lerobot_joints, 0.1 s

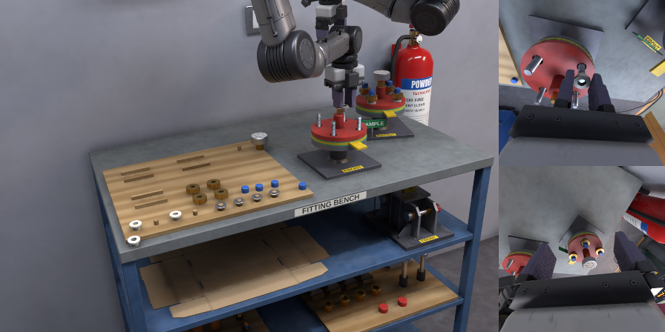R joints 8 22 -22 112 15 -108 0, 417 -243 292, 10 -13 -99, 43 -89 16, 94. L joints -9 -8 -57 89 -12 -90 52, 176 -120 158, 0 0 -100, -7 -100 0, 26. Torso joints 716. Base. Camera -942 685 609, 83 -37 -42, -44 -90 -6
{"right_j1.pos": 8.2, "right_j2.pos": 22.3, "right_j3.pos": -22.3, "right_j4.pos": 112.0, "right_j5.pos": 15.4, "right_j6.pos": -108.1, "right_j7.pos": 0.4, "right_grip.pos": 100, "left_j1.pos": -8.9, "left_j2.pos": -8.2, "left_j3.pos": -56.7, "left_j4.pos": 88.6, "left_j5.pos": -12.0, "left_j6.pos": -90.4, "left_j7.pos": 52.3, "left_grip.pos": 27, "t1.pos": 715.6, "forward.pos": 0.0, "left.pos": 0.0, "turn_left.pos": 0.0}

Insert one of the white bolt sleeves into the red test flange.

{"right_j1.pos": 8.2, "right_j2.pos": 22.3, "right_j3.pos": -22.2, "right_j4.pos": 112.0, "right_j5.pos": 15.4, "right_j6.pos": -108.1, "right_j7.pos": 0.4, "right_grip.pos": 100, "left_j1.pos": -8.8, "left_j2.pos": -8.2, "left_j3.pos": -56.6, "left_j4.pos": 87.5, "left_j5.pos": -11.9, "left_j6.pos": -89.3, "left_j7.pos": 52.4, "left_grip.pos": 19, "t1.pos": 715.6, "forward.pos": 0.0, "left.pos": -0.1, "turn_left.pos": 0.0}
